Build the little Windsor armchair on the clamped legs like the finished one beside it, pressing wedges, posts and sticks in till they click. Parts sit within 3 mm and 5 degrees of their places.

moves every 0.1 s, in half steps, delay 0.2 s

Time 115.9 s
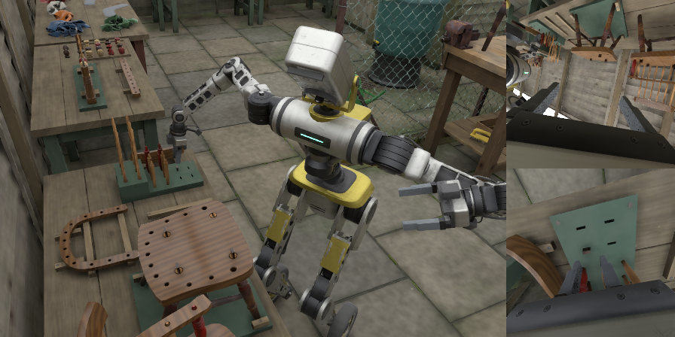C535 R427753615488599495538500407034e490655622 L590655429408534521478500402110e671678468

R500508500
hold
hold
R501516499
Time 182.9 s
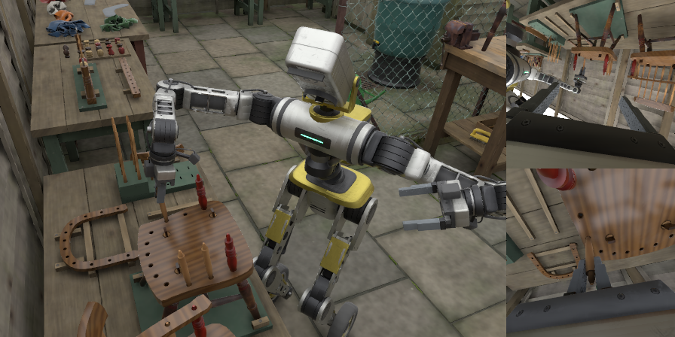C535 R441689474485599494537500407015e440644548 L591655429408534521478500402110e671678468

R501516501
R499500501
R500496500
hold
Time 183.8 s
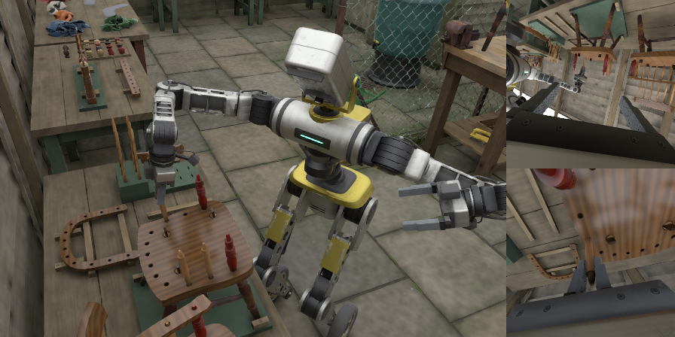C535 R440690474486599494537500407015e440645548 L590655429408534521478500402110e671678468

hold
R500500500500500500519
hold
hold
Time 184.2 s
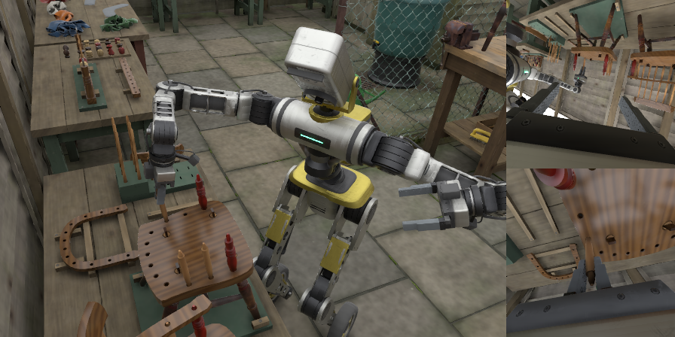C535 R440690474486599494537500407032e440644548 L590655429408534521478500402110e671678468

hold
R500498500
R499476499
R494446500
R486430517
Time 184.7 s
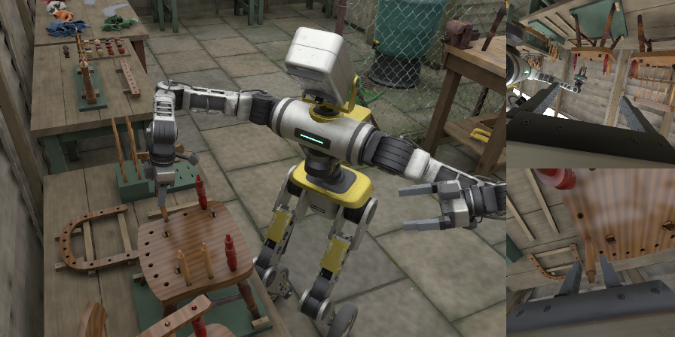C535 R440687474486599494537500407034e440644548 L590655429408534521478500402110e671678468

R475428540500500503500
R462456574499500504500
R456496603499500504500
R457526617499500504500
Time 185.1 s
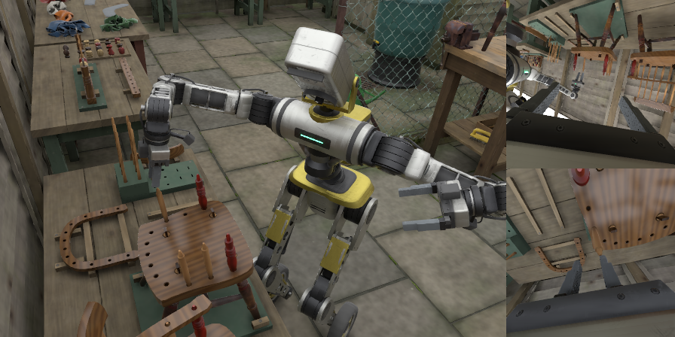C535 R435674483484598494537500407034e440641555 L591655429408534521478500402110e671678468

R461542615
R464550612500500503500
R464552612
R465552614499500501500
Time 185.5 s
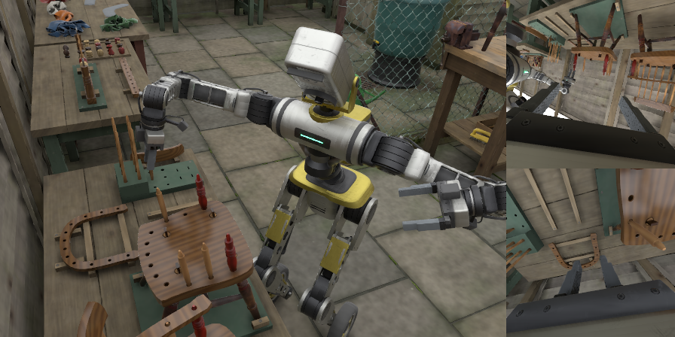C535 R427682508481598492537500407034e445650581 L591655429408534521478500402110e671678468

R466554612
R466554612500500503500e566536587
R466552612e570536577
R466552612500500503500e572530567
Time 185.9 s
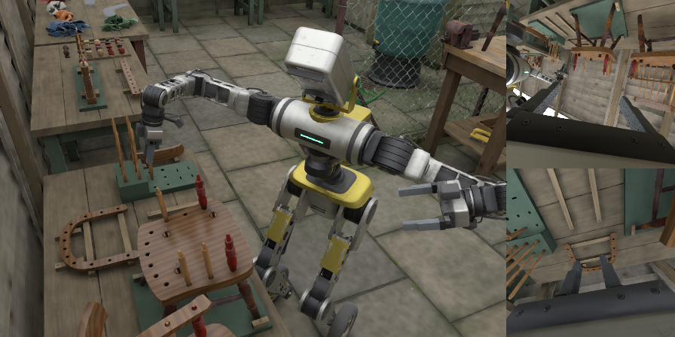C535 R420694533480598491537500407034e459658602 L591655429408534521478500402110e671679468

R465554614e570520557
R465554614501500501500e564518546
R465552611500500503500e560520536
R466552612
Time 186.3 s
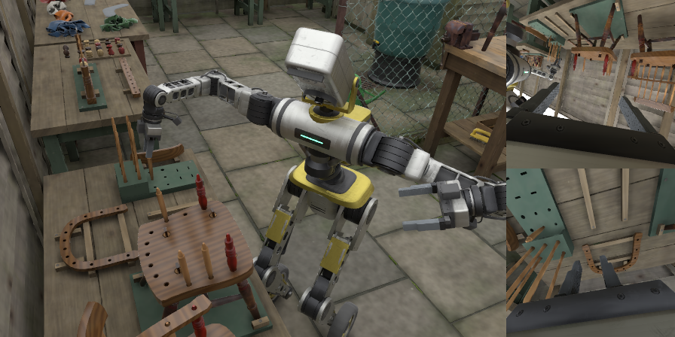C535 R413706559479597491537500407034e474663615 L591655429408534521478500402110e671678468

R466552612500500503500
R468552608
R469550601500500503500e520512508
R474548581e511518503
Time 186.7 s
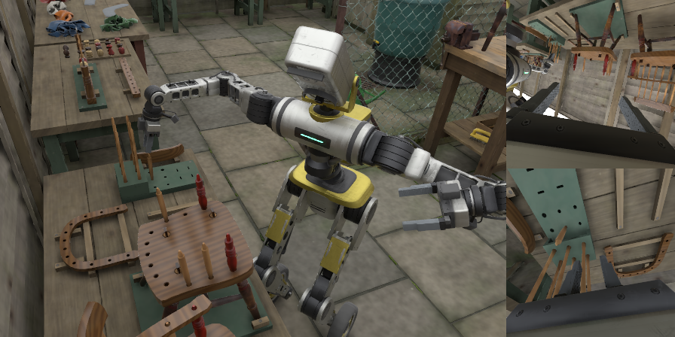C535 R406717583477597490537500407034e484665619 L591655429408534521478500402110e671678468

R482544555
R491534530
R496524513
R499514501
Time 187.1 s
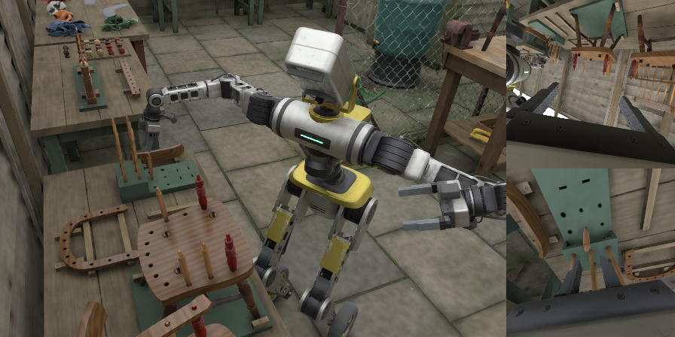C535 R403727597476597490537500407034e485668619 L590655429408534521478500402110e671678468

R499508499
hold
hold
R501522499
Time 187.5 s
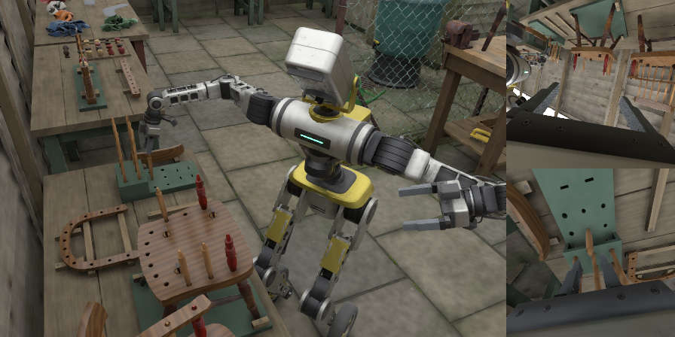C535 R402729597476597490537500407034e485669619 L590655429408534521478500402110e671678468

R501546499
R500556500
R500552500
R500540500499500501500
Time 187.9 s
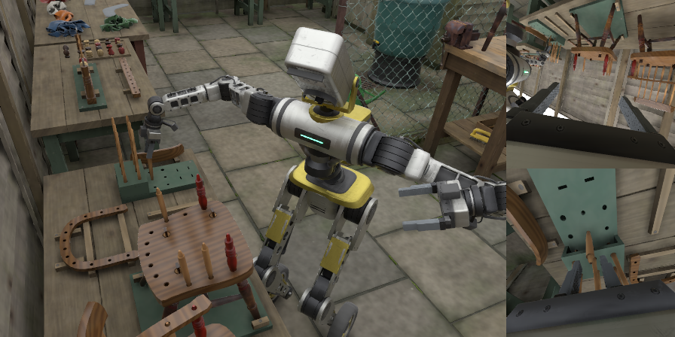C535 R402738597476597490537500407034e484670619 L590655429408534521478500402110e671678468

R500526497e500512497
R501514499e501508499
R501506501e503504500
Re503504500
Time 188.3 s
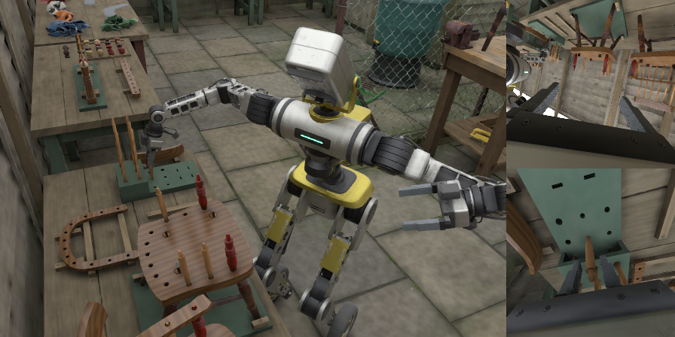C535 R402744597476596490537500407034e484672618 L591655429408534521478500402110e671678468

R500502500
hold
R500500500500500500466
hold
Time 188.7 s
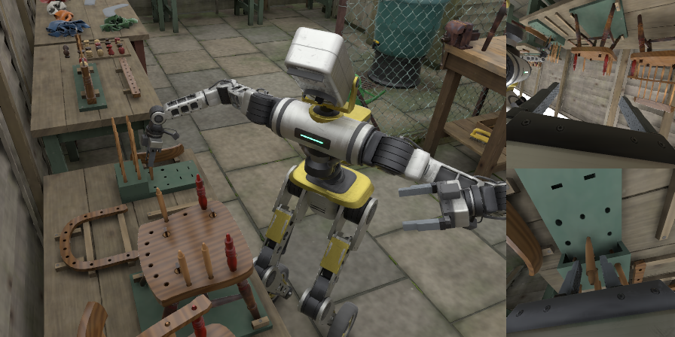C535 R403745597476596490537500407034e484673618 L590655429408534521478500402110e671678468

hold
hold
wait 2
R500470500
R501440496
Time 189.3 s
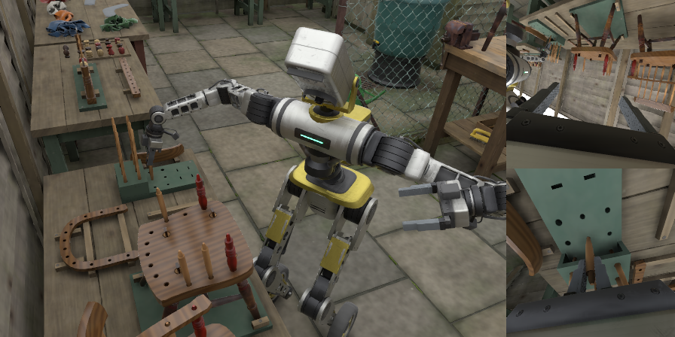C535 R403744597476596490537500407015e484673618 L590655429408534521478500402110e671678468

R511418474501500499500
R522408449e507482507
R534416422503500497500
R542432405501500496500
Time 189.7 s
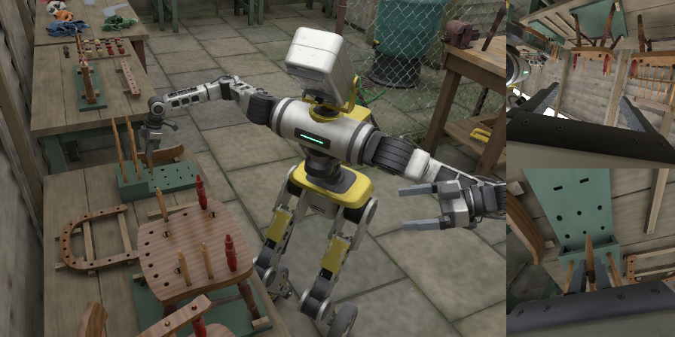C535 R405728591476597490537500407015e486668620 L590655429408534521478500402110e671678468

R546440395
R548440393500500497500e469490486
R546440395501500496500e459496479
R546440395e449492473
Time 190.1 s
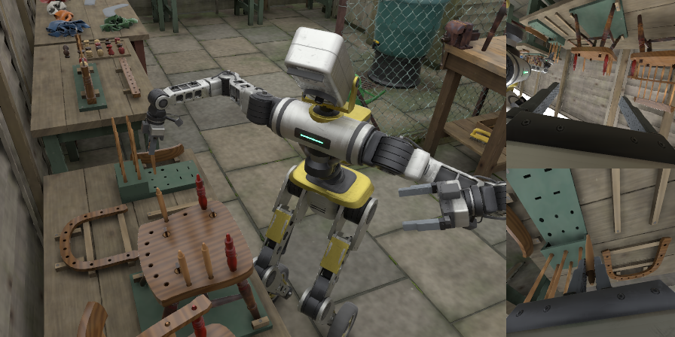C535 R414713569478597492537501407015e482665619 L591655429408534521478500402110e671678468

R546440395499500496500e440484464
R549442395500500494500e430484452
R546440395
R546440395500500497500
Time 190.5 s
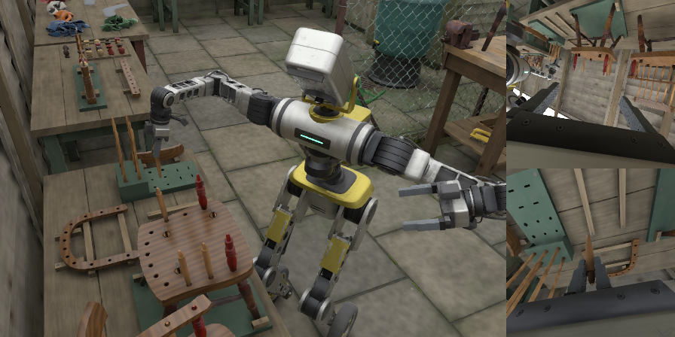C535 R424700546481598493537500407015e469662611 L591655429408534521478500402110e671678468

R546440395501500496500
R546440395501500496500
R546440395500500497500
R548442396500500497500
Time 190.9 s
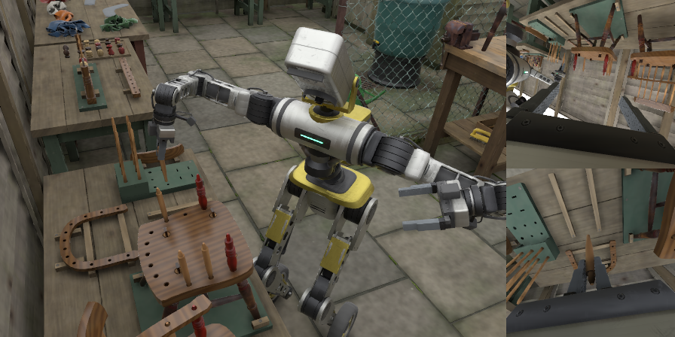C535 R434686522483598494537501407015e452654594 L590655429408534521478500402110e671678468

R549450392500500497500e459452387
R549458389500500497500e471450383
R549474389e483458386
R548494396499498499500e494468394
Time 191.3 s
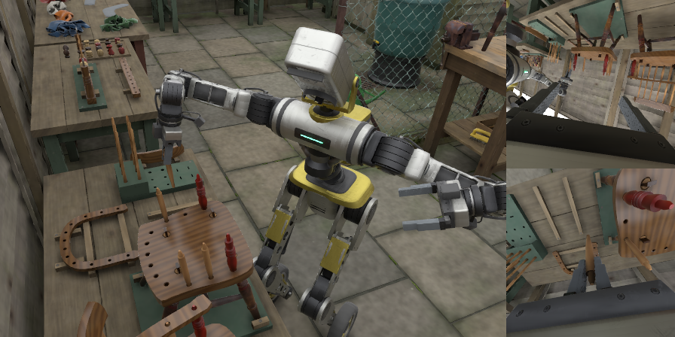C535 R444675498485599495537501407015e442644569 L590655429408534521478500402110e671678468

R538516420
R526528447
R512528473
R506522491
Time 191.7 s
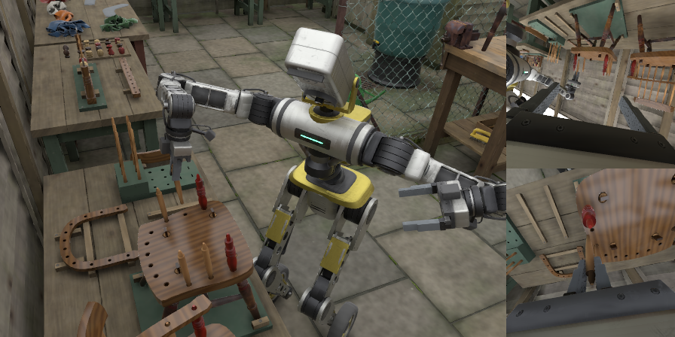C535 R452677480485599494537500407015e441640550 L591655429408534521478500402110e671678468

R503514500
R499508501
hold
hold
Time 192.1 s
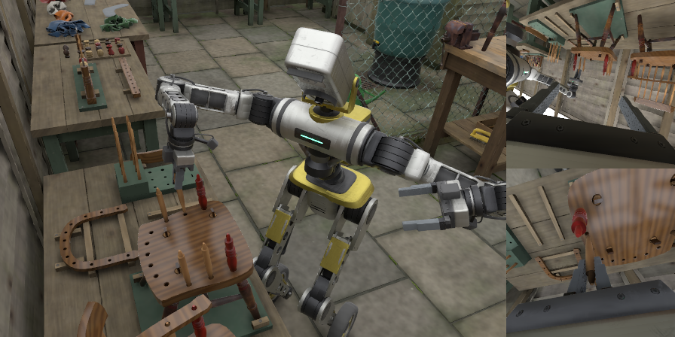C535 R453680479485599494537500407015e440641550 L591655429408534521478500402110e671678468

hold
R503508503
R503518506
R501524504
R501526501501502499500
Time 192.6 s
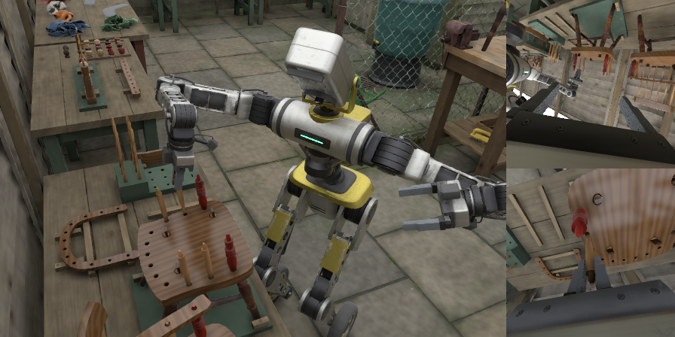C535 R453682479485599494538500407015e440642550 L591655429408534521478500402110e671678468

R503528500
R504530501
R504530501
R503534503
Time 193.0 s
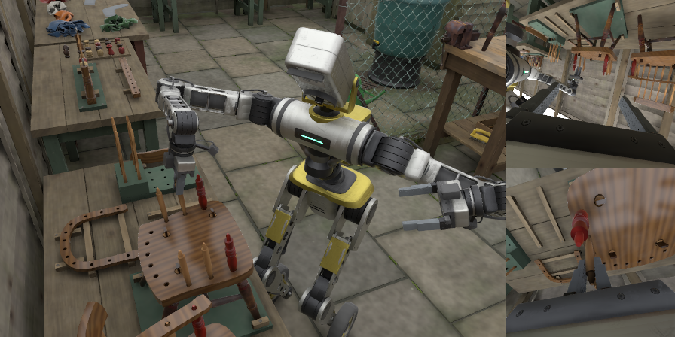C535 R453687480485599494537500407015e440644551 L591655429408534521478500402110e671678468

R501536501
hold
R501514501
R500496500
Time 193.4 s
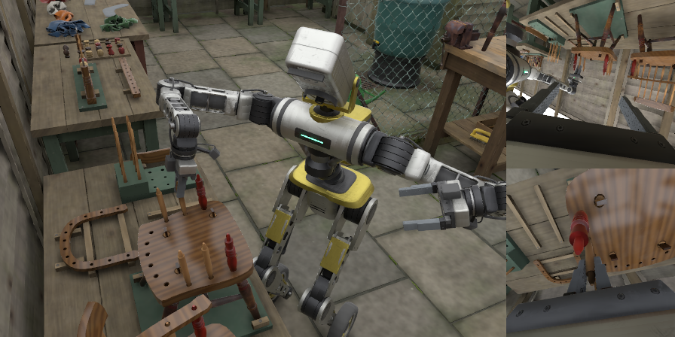C535 R454688480484599494537500407015e440644551 L591655429408534521478500402110e671678468

R500494500
R500492500
hold
hold
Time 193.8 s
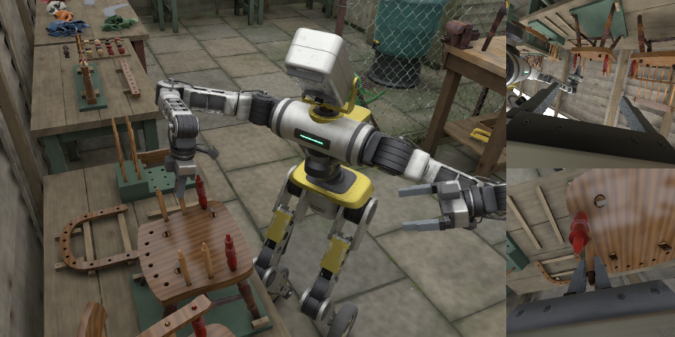C535 R453688480486599495537500407015e440644551 L590655429408534521478500402110e671678468

hold
R500500500
hold
hold
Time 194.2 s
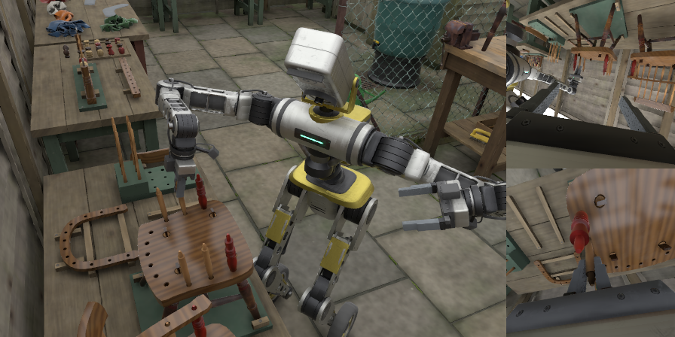C535 R453688480486599495537500407015e440644551 L590655429408534521478500402110e671678468

hold
R500498500500500500519
hold
hold
hold
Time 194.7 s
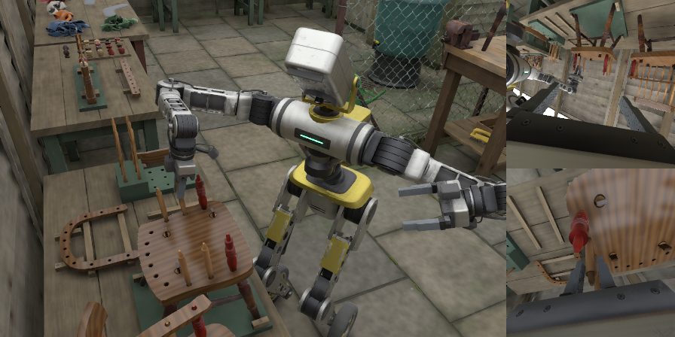C535 R453688480486599494537500407034e440644551 L591655429408534521478500402110e671678468

R501500501
R500480500
R496452499
R486432512499496504500
R476426530493492510500
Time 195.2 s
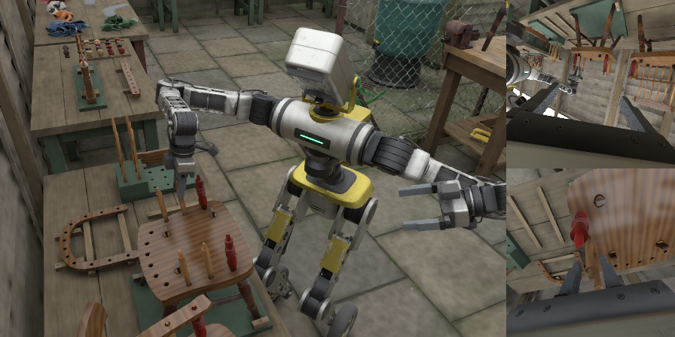C535 R453683480486599494537500407034e440643550 L590655429408534521478500402110e671678468

R461448560490488516500
R450480588488484521500
R445506606485484521500
R447518610488488519500
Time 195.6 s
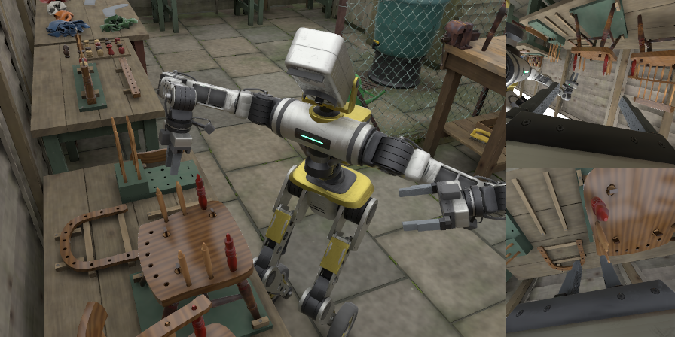C535 R445672492475596486545499411034e441643566 L591655429408534521478500402110e671678468

R448524608490490516500
R448526608492490514500
R448526608493490513500e588560619
R448528608493490513500e599562605
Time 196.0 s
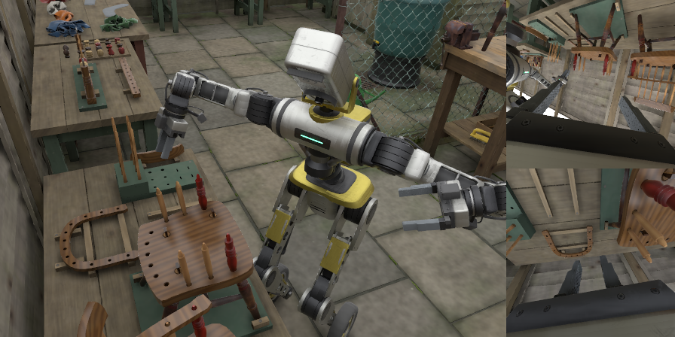C535 R434676517465590475554497416034e454655597 L591655429408534521478500402110e671678468

R448528608492490514500e609560589
R449526610492490514500e610556570
R445524608493490513500e597550547
R444522607495492511500e580542530
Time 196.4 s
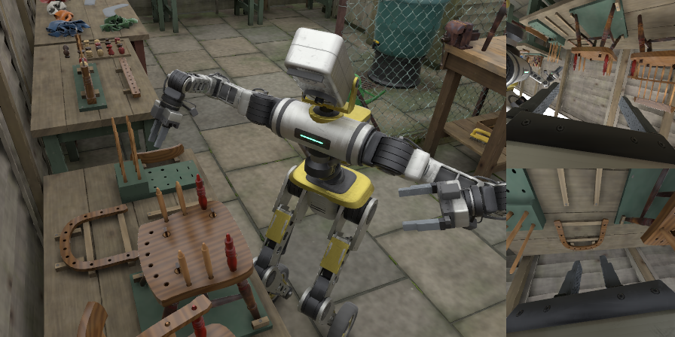C535 R424682541458584466560498420034e478668616 L591655429408534521478500402110e671679468

R441518607495494511500e561532517
R437510606494494509500e533522507
R435506599497494506500e508512500
R438506590499496507500e497506497
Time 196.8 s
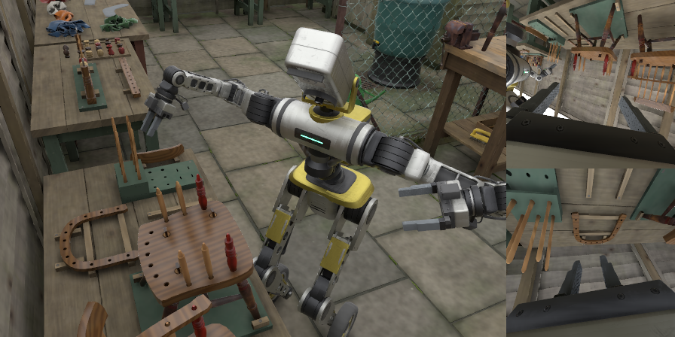C535 R411686565454579459565499424034e491676620 L591655429408534521478500402110e671678468

R450512571e494502497
R464520551500498503500e494502497
R479522530
R490518513
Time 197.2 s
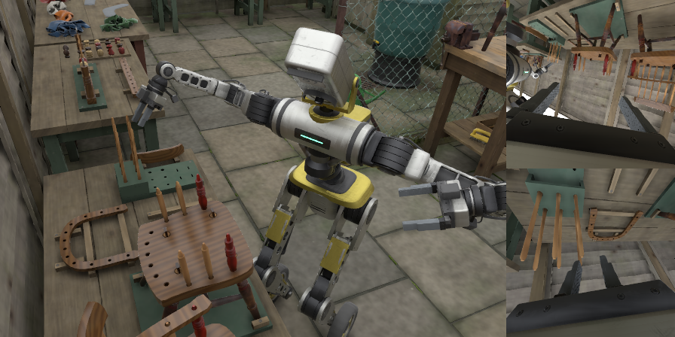C535 R400689581453577457567500426034e490677619 L591655429408534521478500402110e671678468

R497512503
R500508500
hold
hold
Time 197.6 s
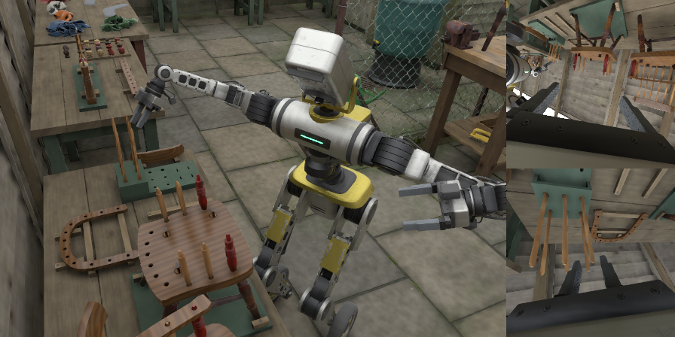C535 R399692583452577457567500426034e491677619 L590655429408534521478500402110e671678468

R491516489
R481532479
R477536475
R480532478499500501500
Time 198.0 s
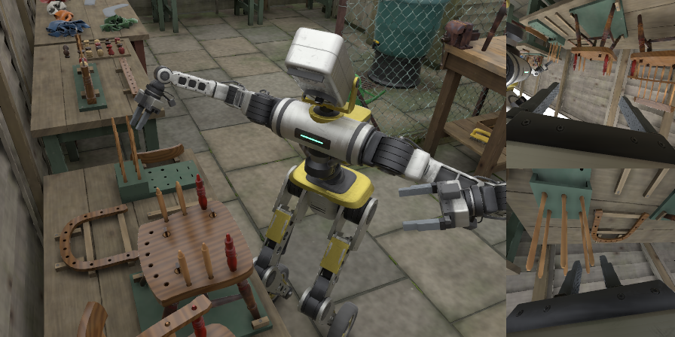C535 R397696581452577457567500426034e490678619 L591655429408534521478500402110e671678468

R486524486
R491516492
R494508494
R497504497
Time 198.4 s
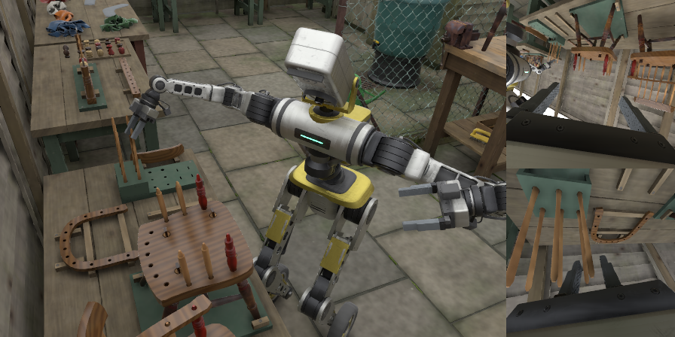C535 R393701577452576457567500426034e488678618 L590655429408534521478500402110e671678468

hold
hold
R500500500500500500466
hold
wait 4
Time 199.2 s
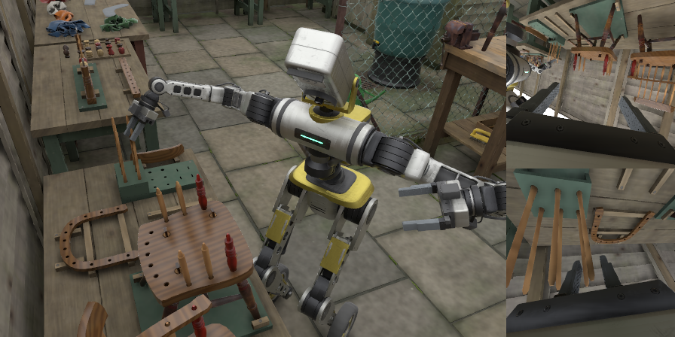C535 R393702577452576457567500426034e487678618 L591655429408534521478500402110e671678468

hold
hold
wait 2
R500472500e491498497
R500440500e482488496
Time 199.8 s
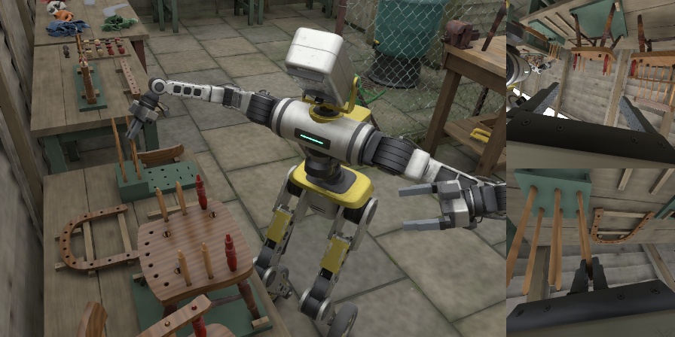C535 R393702577452576457567500426009e487678618 L591655429408534521478500402110e671678468

R501408499e477474498
R503390497e469466495
R504382484501500499500e455462487
R508388463e449460481
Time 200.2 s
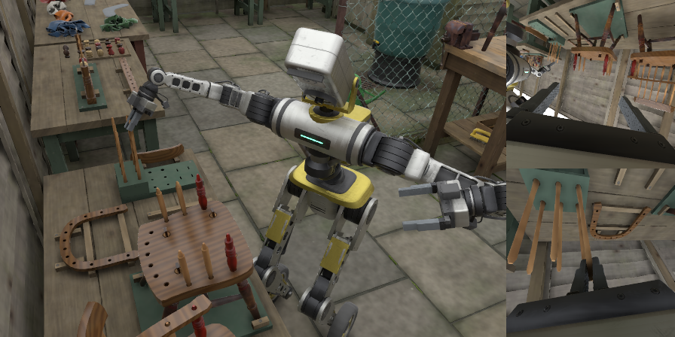C535 R393686577452576457567500426009e482673617 L590655429408534521478500402110e671678468

R516412429501500499500e452464478
R523436402500500497500e453470474
R527450389501500496500
R528456385
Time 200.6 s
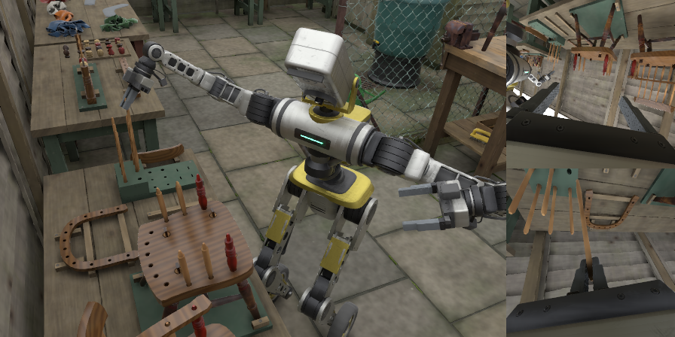C535 R396665565453577458567500426009e471666612 L591655429408534521478500402110e671679468

R529460384500500497500
R529460384501500496500
R526460384501500496500
R526458384500500497500
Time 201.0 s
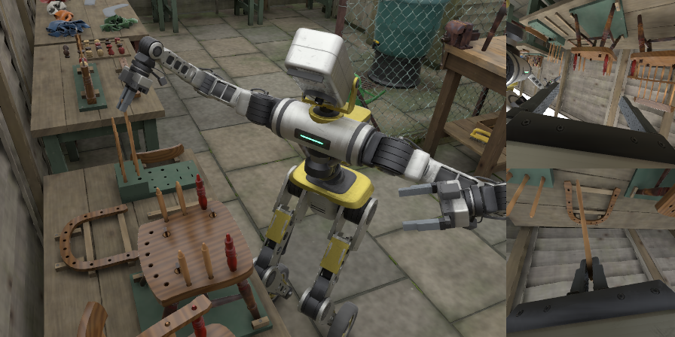C535 R401655540455579459567499425009e459657603 L590655429408534521478500402110e671679468

R528458385500500497500
R528460385501500496500
R529460384e463452406
R529460384500500497500e474448406
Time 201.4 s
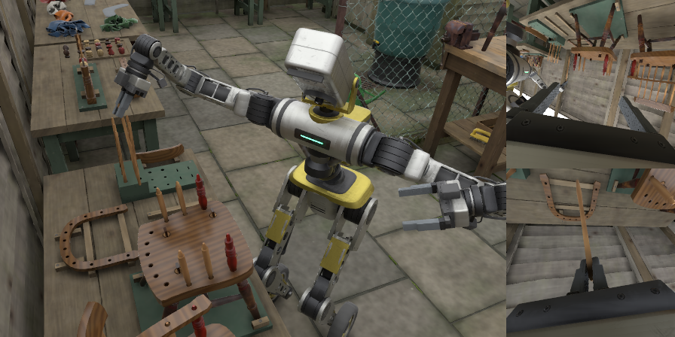C535 R407646514457581460566498425009e447648584 L590655429408534521478500402110e671679468

R532466384e483450403
R536474382501498499500
R541482383
R545490385
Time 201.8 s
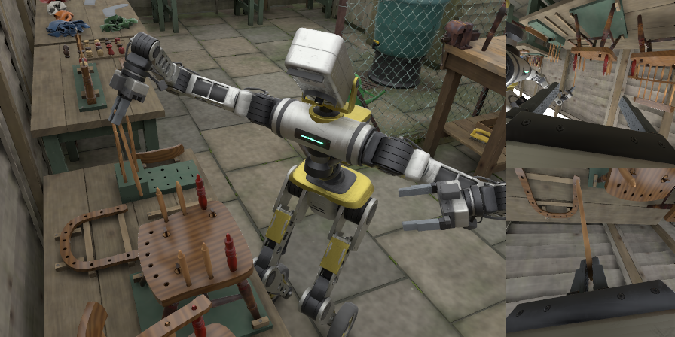C535 R413638488459582460566497425009e442637562 L590655429408534521478500402110e671678468

R549496383
R549500383
R551502385499500499500e530474406
R551502385e538474406
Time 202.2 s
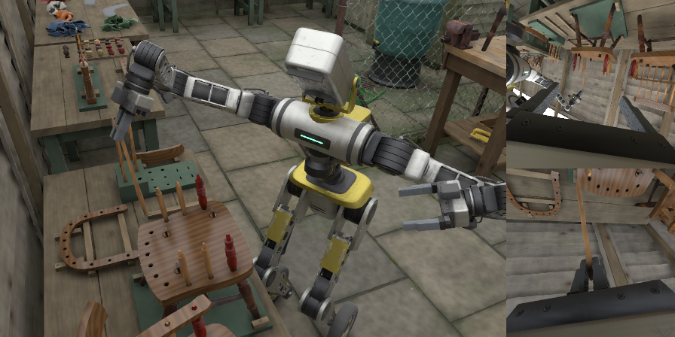C535 R423636462460583461567497426009e444631539 L590655429408534521478500402110e671678468

R551500385e548478402
R549502386e558482400
R548502390e568486404
R545502399e576488413
